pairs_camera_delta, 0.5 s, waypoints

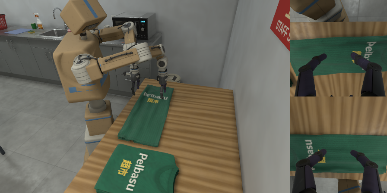R 127 -18 1228, 9 83 55, -29 55 -78, 65, tips 0 -41 146, 0 40 147. L -64 -43 1279, 4 83 56, 30 -55 78, 64, tips 0 41 146, 0 -40 146. Base. Camera 845, -4 -83 -56

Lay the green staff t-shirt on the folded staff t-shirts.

R: position x=+4 y=+116 z=+85 rotation rx=+0.0 ry=-0.4 rz=-0.3 grip=+1 thumb thumb_x=+0 thumb_y=+0 thumb_z=+0 index index_x=+0 index_y=+0 index_z=+0 | L: position x=+7 y=+116 z=+84 rotation rx=+0.0 ry=-0.5 rz=-0.1 grip=+1 thumb thumb_x=+0 thumb_y=+0 thumb_z=+0 index index_x=+0 index_y=-1 index_z=+0 | base forward=+0 left=+0 turn_left=+0.0
